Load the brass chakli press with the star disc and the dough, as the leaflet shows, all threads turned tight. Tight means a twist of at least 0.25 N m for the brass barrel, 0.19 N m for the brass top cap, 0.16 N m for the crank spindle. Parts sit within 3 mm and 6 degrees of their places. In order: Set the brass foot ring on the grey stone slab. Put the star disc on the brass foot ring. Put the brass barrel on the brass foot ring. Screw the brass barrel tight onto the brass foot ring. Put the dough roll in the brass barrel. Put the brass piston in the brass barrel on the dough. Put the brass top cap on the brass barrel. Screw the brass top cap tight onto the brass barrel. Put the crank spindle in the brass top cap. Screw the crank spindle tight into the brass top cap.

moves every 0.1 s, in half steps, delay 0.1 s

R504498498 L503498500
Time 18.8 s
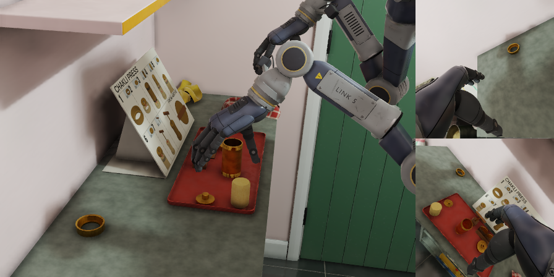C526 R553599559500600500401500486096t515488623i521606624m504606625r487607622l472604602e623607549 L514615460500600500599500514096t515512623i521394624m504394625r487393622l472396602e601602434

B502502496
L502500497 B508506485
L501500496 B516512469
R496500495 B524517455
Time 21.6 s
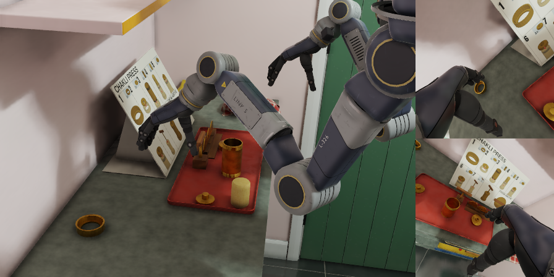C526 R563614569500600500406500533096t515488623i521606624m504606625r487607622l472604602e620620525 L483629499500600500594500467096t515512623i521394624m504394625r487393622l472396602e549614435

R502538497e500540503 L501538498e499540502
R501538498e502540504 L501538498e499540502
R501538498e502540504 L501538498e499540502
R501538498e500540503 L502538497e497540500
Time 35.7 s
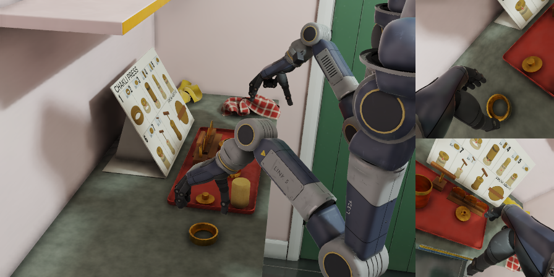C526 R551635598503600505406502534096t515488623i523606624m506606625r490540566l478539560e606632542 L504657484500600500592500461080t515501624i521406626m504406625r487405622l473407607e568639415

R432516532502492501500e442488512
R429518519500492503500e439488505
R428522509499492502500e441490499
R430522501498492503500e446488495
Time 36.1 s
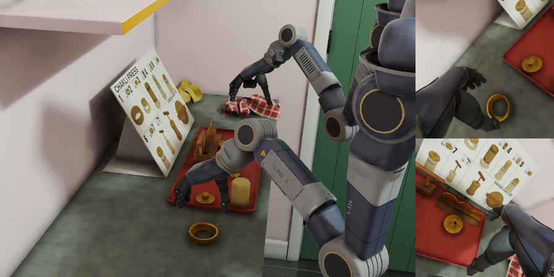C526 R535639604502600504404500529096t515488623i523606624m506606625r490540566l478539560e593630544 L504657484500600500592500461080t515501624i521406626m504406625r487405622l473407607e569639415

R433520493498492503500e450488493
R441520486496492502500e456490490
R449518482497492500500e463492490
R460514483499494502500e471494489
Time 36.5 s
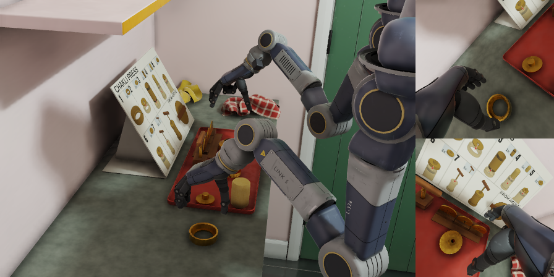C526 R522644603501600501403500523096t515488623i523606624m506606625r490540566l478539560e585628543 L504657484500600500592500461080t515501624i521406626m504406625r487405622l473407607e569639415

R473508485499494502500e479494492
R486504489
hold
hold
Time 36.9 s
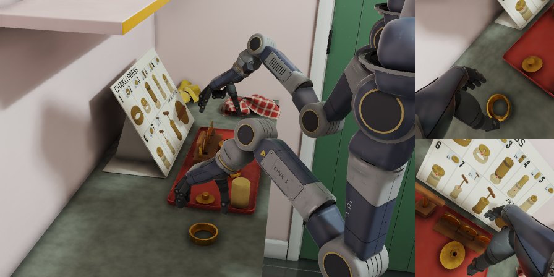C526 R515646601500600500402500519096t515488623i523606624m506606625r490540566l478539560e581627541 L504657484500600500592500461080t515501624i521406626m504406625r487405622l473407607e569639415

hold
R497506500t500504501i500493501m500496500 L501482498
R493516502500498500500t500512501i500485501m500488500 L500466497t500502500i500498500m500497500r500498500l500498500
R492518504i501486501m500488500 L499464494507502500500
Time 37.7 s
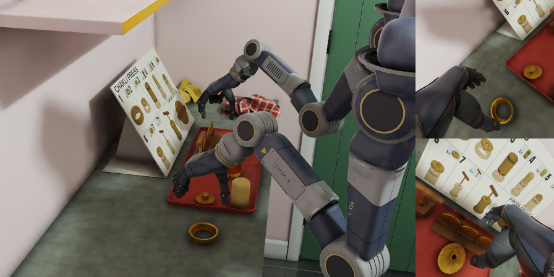C526 R514651602500600500402500518068t515505624i524586626m506590625r490540566l478539560e581626541 L503650482501599511591504458085t515503624i521403626m504403625r487403622l473404606e570639413

Rt500512500i500488500m501488500 L490506470532508496500
R501498498t500510500i500488500m501488500 L490510470532508496500
Rt500509500i500494500m500488500 L489512467532508494500
Rt500509500i500494500m500495500 L489514467532508494500
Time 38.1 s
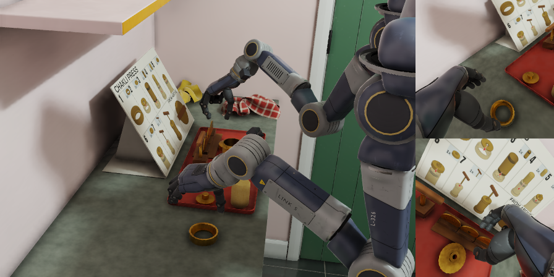C526 R514651602500600500402500518035t515521624i524569626m507572625r490540566l478539560e580626541 L501651476506593537588513453085t515503624i521403626m504403625r487403622l472402606e582638407

Rt500503500m500495500 L488514469532508494500
Rt500503500 L490518470532508491500
Rt500502499i500497499m500497499 L490520470532510491500
Rt501509498i499495498m500495498r500500498l501501498 L490520473532510491500
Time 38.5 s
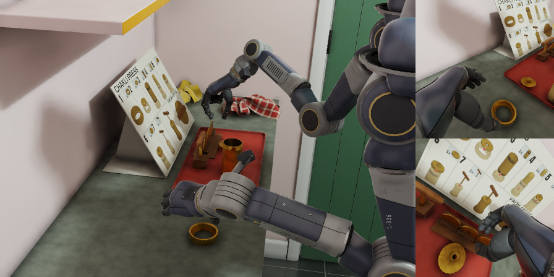C526 R514651602500600500402500518025t515526624i524565626m507566626r490540566l478539560e580626541 L499654471513583554586518452085t515503624i521403626m504403625r487403622l472402606e584638408

Rt500501500i500501500m499500500r500500501l501500500 L489520475530508490500
Ri500502501m500501501r500500501 L492524477528508489500
Rr500500501 L495522484527508490500
L499512492516504495500
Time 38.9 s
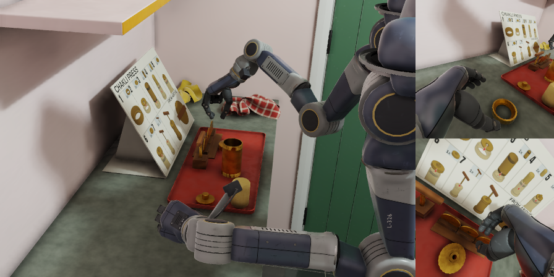C526 R514651602500600500402500518020t515530624i524565625m506565625r490540566l479539560e580626541 L496658466524567570584522451085t515503624i521403626m504403625r487403622l472402606e582639411

hold
L501500498
hold
R500500497
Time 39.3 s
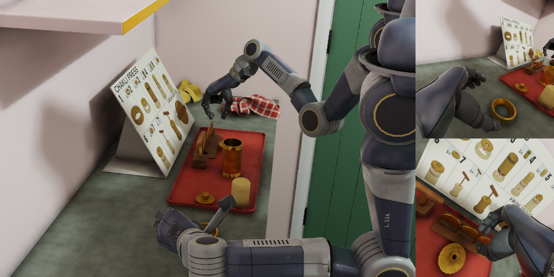C526 R514651602500600500402500518022t515528624i524565626m506565625r490540566l479539560e580626541 L496660466526561575584524451085t515503624i521403626m504403625r487403622l472402606e580639411

R488506493
R476514492500498500500
R472522491
R474528491
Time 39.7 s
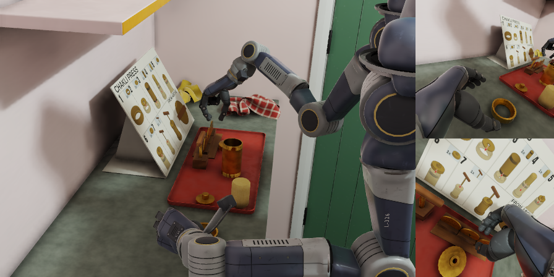C526 R510653601500600500402500517022t515528624i524565626m506565625r490540566l479539560e579626541 L496660466526561574584523451085t515503624i521403626m504403625r487403622l472402606e580639411

R483530493
R495528496
R501524498
R503520500
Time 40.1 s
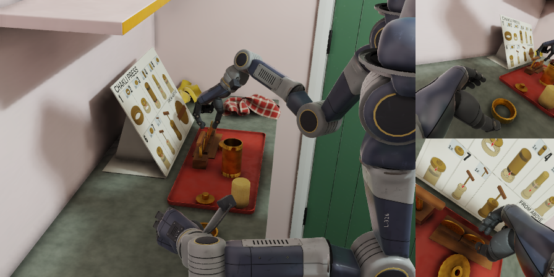C526 R507660600500600500401501517022t515528624i524565626m506565625r490540566l479539560e579626540 L496660466526561574584523451085t515503624i521403626m504403625r487403622l472402606e580639411

R502512497
hold
R501498498
Rt500504500i500495500m500495500
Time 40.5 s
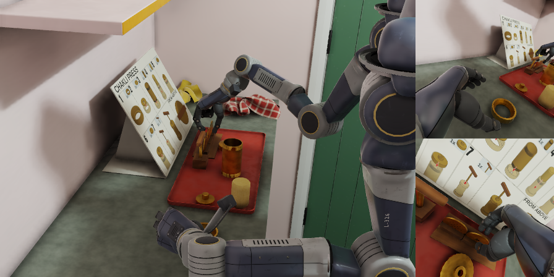C526 R507662600500600500402500517022t515528624i524565626m506565625r490540566l479539560e580627540 L496660466526561574584523451085t515503624i521403626m504403625r487403622l472402606e580639411

Rt500505500i500494500
Rt500505500i500494500m500494500
Rt500504500i500493500m500494500
Rt500504500i500494500m500494500
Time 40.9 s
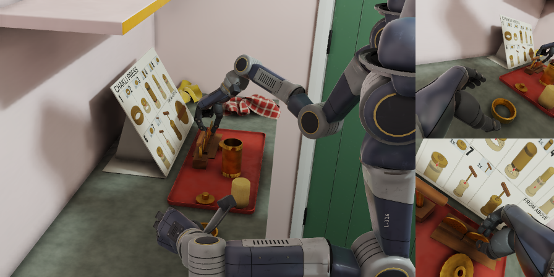C526 R507662600500600500402500517012t515533624i524559626m506559626r490540566l479539560e580627540 L496660466526561574584523451085t515503624i521403626m504403625r487403622l472402606e580639411

Rt500504500i500493499m500494499
Rt500504500i500494499m500494499
Rt500504500m500496500
R501496498t500501500i500499500m499500500
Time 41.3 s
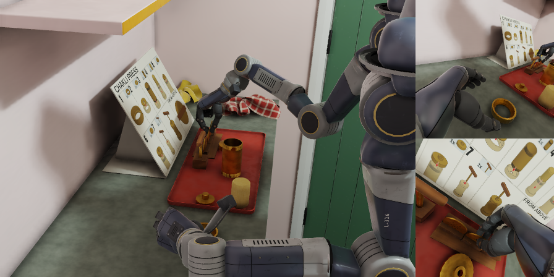C526 R507662600500600500402500517001t515537625i524552626m507552625r490540566l479539560e580627540 L496660466526561574584523451085t515503624i521403626m504403625r487403622l472402606e580639411

R501484498t500507497i499497498m499498498r500500499l500500499
R501472498t501514495i498494497m499495497r500500497l500500497
R501466498t502517493i497492496m500493496
R501466498t502515494r500500497l501500497
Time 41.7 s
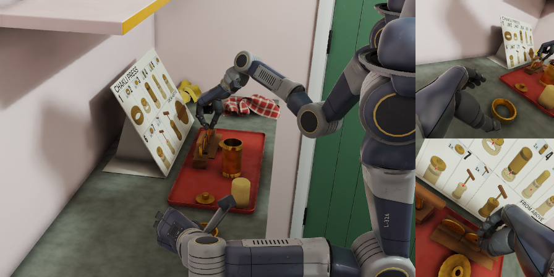C526 R507658600500600500402500517000t515539624i524552625m506552625r490540564l479539558e579626540 L496660466526561574584523451085t515503624i521403626m504403625r487403622l472402606e580639411

R501466498i498492497m500493496r500500497l501501497
R503466500r500500497
R503466500m499493497r500500497l500500498
R501470498r500500497l500500498
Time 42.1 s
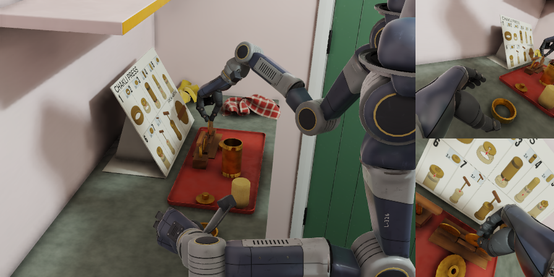C526 R507652600500600500402500517000t515539623i524551625m507552624r490540561l479540555e578625542 L496660466526561574584523451085t515503624i521403626m504403625r487403622l472402606e580639411

R501480498
Rr500501498l500501498
hold
hold
R501478488500508497500r499501499l500501499
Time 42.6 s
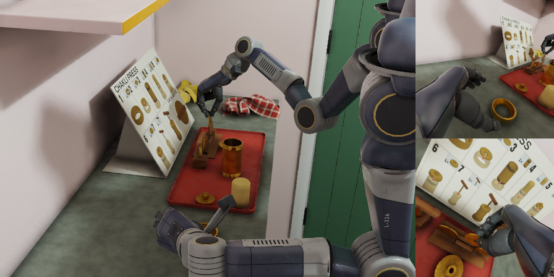C526 R507649600500600500402500517000t515539623i524551625m506552625r491540558l479540552e577624542 L496660466526561574584523451085t515503624i521403626m504403625r487403622l472402606e580639411

R499456474497518490500
R497450446496528485500
R496456418494536481500r500501499l500501499
R496468400493538480500
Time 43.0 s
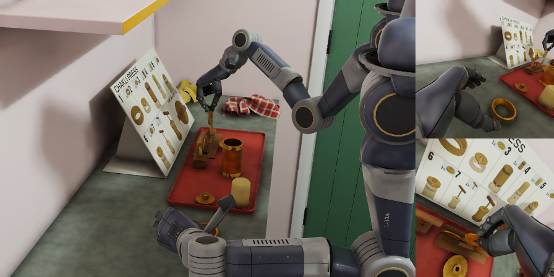C526 R507642595506600498405507529000t515539623i524551625m506552625r490541557l478541552e575624541 L496660466526561574584523451085t515503624i521403626m504403625r487403622l472402606e580639411

R497476396490538480500
R498488394489536482500
R499494393489534482500
R499498393487534483500
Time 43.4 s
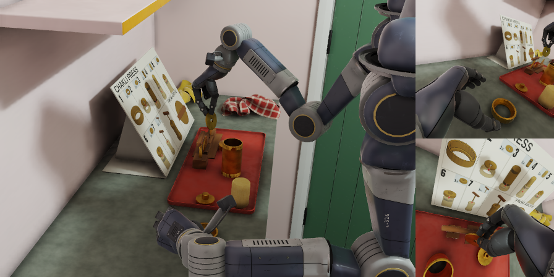C526 R506636572518597487419522554000t515539623i524551625m506552625r490542556l478542551e572625533 L496660466526561574584523451085t515503624i521403626m504403625r487403622l472402606e580639411

R498502394486534485500
R498506394485534487500
R499508397485532487500
R500508416487526491500e486498458
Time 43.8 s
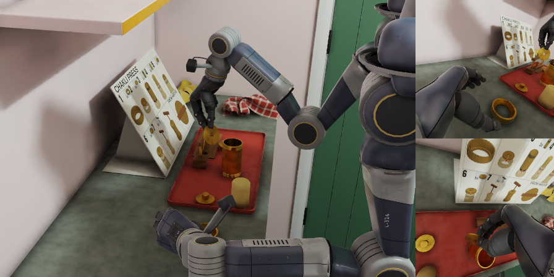C526 R505637548524593472438537569000t515539623i524551625m506552625r490542556l478542551e568626524 L496660466526561574584523451085t515503624i521403626m504403625r487403622l472402606e580639411

R499506434490520493500e482496430
R500506443492518494500e481490411
R500510436490520493500e486488408
R503518418486526492500e495486409
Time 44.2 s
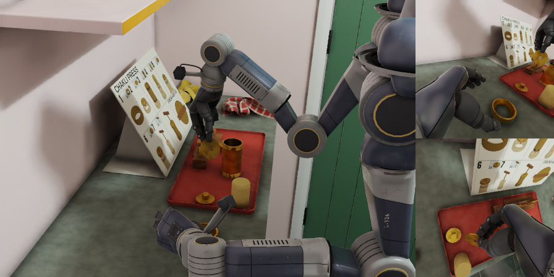C526 R505639532524589461453546576000t515539623i524551625m506552625r490542556l478542551e565625510 L496660466526561574584523451085t515503624i521403626m504403625r487403622l472402606e580639411

R502524402483530493500e506488415
R502528400483532493500e515492432
R502532400482534494500
R502540402479536495500
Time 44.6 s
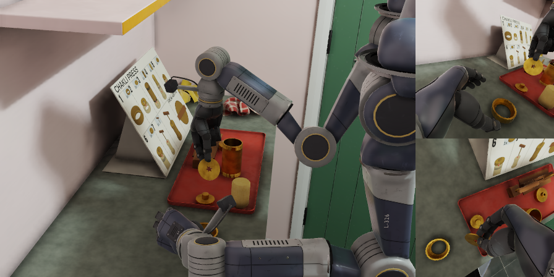C526 R504644511518582446473557578000t515539623i524551625m506552625r490542556l478542551e566623492 L496660465526561574584523451085t515503624i521403626m504403625r487403622l472402606e580639411

R504548411479536495500
R505556426480534497500
R504558444483530500500
R504552471488520499500
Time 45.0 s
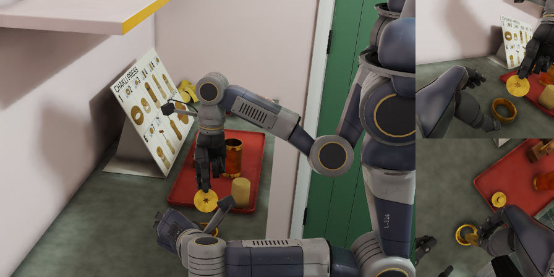C526 R504654491504573431495569572000t515539623i524551625m506552625r490542556l478542551e574625484 L496660465526561574584523451085t515503624i521403626m504403625r487403622l472402606e580639411

R503536492493512500500
R502518501
hold
hold
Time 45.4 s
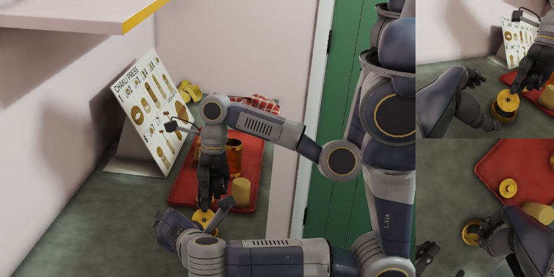C526 R504662487497568427503573568000t515539623i524551625m506552625r490542556l478542551e578627484 L496660465526561574584523451085t515503624i521403626m504403625r487403622l472402606e580639411

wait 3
L503498502
R500498503
Rm499492496r500501500 L503498502
hold
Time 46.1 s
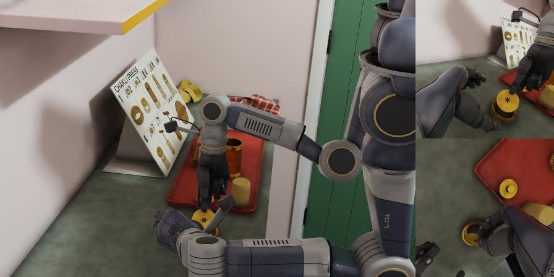C526 R504662487497568427503573568000t515539623i524551625m506552625r490542556l478542551e578627484 L496660466526561574584523451085t515503624i521403626m504403625r487403622l472402606e580639411

R503498500
hold
R504504498502498501500
R502510497503498502500
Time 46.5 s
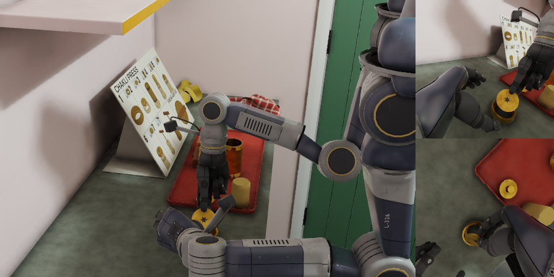C526 R504662487497568427503573568000t515539624i524551625m506551625r490543556l478542551e578627484 L496660466526561574584523451085t515503624i521403626m504403625r487403622l472402606e580639411

R504512495503498502500
R504512495503498502500t501514495
R501510496
R502508497
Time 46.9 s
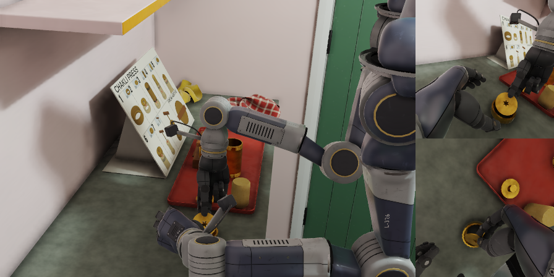C526 R504665486497570429500571570000t515539624i524551625m506551625r490543556l478542551e580628484 L496660466526561574584523451085t515503624i521403626m504403625r487403622l472402606e580639411

R502508497
R501510498
R501508498
R503506500
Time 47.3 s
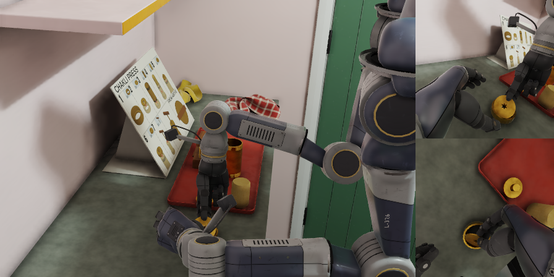C526 R504667485497570429500571570000t515538624i524551625m506551625r490543556l478542551e580628484 L496660466526561574584523451085t515503624i521403626m504403625r487403622l472402606e580639411

R504504498
Rt501512496i498493497m500494496
R501498498t500505499i499497499m500497499
R502494497503500500500t500499500i500501500m500501500
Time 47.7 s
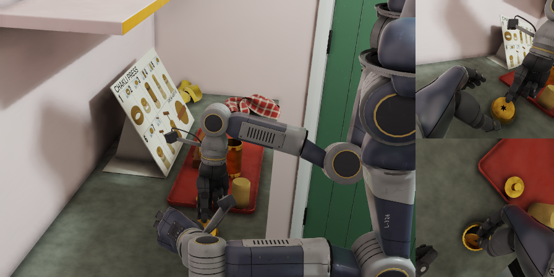C526 R504668485497570429500571570000t515538624i524551625m506551625r490543556l478542551e581628484 L496660466526561574584523451085t515503624i521403626m504403625r487403622l472402606e580639411

R502492494514500501500t500498500i500502500m500502500
R501492488528500499500t500497500i500503500m500503500
R502494487536500499500t500496500i500504500m500504500
R502494487540500500500t500492500i500511500m500511500r500500503l500498503
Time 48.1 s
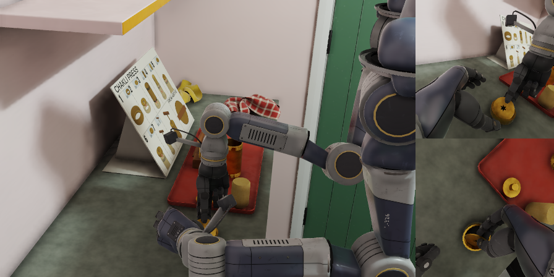C526 R504667484498578437501563578003t515536624i523553625m506553625r490543556l478542551e581628483 L496660466526561574584523451085t515503624i521403626m504403625r487403622l472402606e580639411

R501498488540500500500t500494500i500510500m500510500r500499504l500499503
R500500490538500498500i500508500r500498507l501498506
R502500494538500498500l500500504
R502502494537500500500m500501500r500500503l500500503
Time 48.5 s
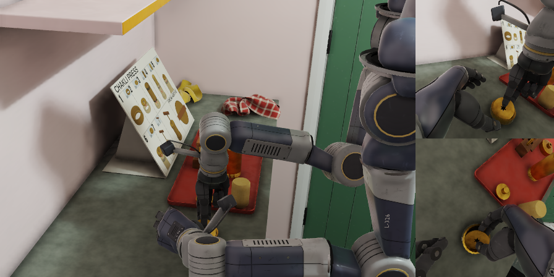C526 R504668483499593463501537593020t515529624i524564625m506564625r490541560l478540554e581627481 L496660466526561574584523451085t515503624i521403626m504403625r487403622l472402606e580639411

R502504501526500499500r500500502l500500502
R503502510510500500500r500500502
R504502515
R503502517l501500501
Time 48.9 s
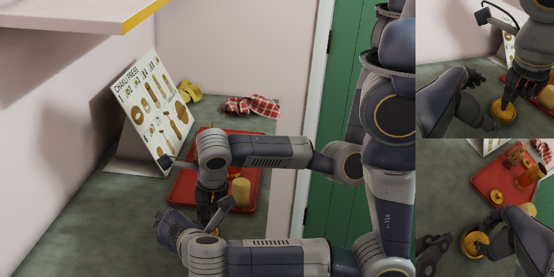C526 R504668483499598481502519598022t515529624i524565625m507565625r490541564l478540558e580626480 L496660466526561574584523451085t515503624i521403626m504403625r487403622l472402606e580639411

R502492514r500499501
R503476510l500499501
R502464507l500499501
R502462507e494492488
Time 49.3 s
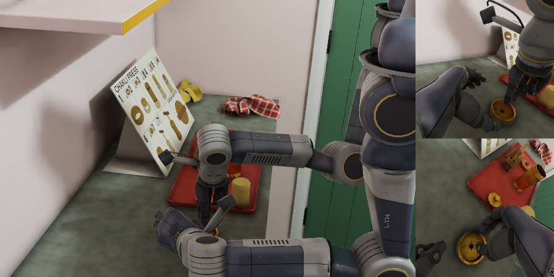C526 R504666486499598481502519598022t515528624i524565625m507565625r490540566l479540559e580627481 L496660466526561574584523451085t515503624i521403626m504403625r487403622l472402606e580639411

R502474504e496494489
R503490500
hold
hold
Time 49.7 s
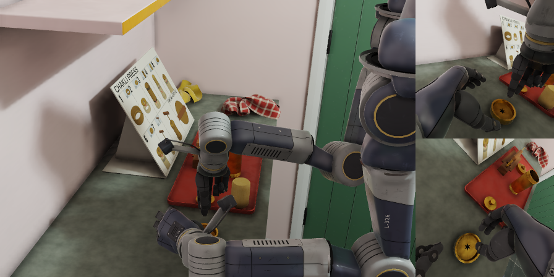C526 R504661487499598481501519598022t515528624i524565625m507565625r490540566l479539560e580626479 L496660466526561574584523451085t515503624i521403626m504403625r487403622l472402606e580639411

R504478511503488500500t500492500i500507500m500507500
R508456523503474500500t500484500i500516500m500516500
R514444548504462501500t500477500i500523500m500522500
R521444573506452502500t500479500i500521500m500521500
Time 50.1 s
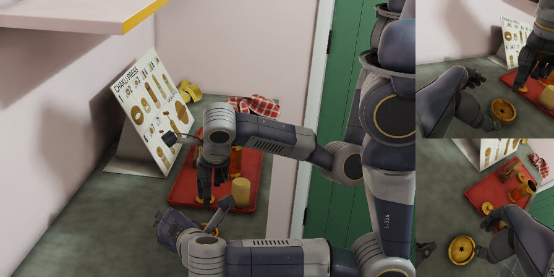C526 R505655490502598482489518598043t515518624i524576625m507576625r490540566l479539560e580627481 L496660466526561574584523451085t515503624i521403626m504403625r487403622l472402606e580639411

R525448588506448502500t500486500
R527454595506446502500
R529460599508446503500
R530466601508448503500
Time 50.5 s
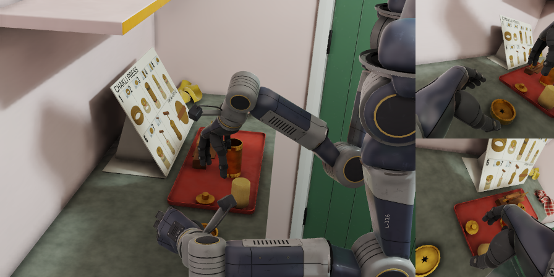C526 R510644510506599488452513587077t515500624i524593625m507593625r490540566l479539560e585632490 L496660466526561574584523451085t515503624i521403626m504403625r487403622l472402606e580639411

R529472603506448505500
R530478604506446505500
R532482605506444505500
R531488603505444506500
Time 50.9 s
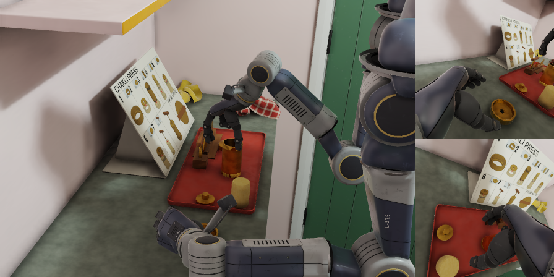C526 R516639533506600495421507561078t515500624i524593625m507593625r490540566l479539560e589636499 L496660466526561574584523451085t515503624i521403626m504403625r487403622l472402606e580639411

R531500600504442508500
R527512592504442508500e478496523
R520522564502452507500
R513528537502464504500
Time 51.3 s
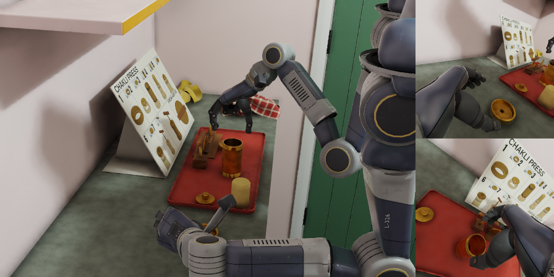C526 R522640555501600499402501520078t515500624i524593625m507593625r490540566l479539560e586636506 L496660466526561574584523451085t515503624i521403626m504403625r487403622l472402606e580639411

R507520515503480502500
R503508502
hold
hold
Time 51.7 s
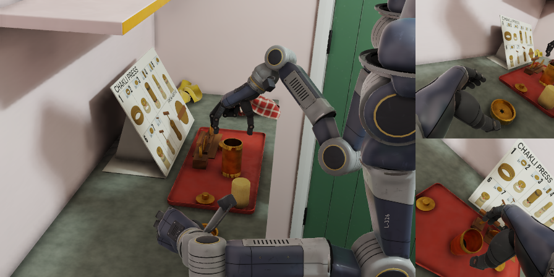C526 R523643557500600501401500511078t515500624i524593625m507593625r490540566l479539560e587636507 L496660466526561574584523451085t515503624i521403626m504403625r487403622l472402606e580639411

R501498498
hold
hold
R501500496
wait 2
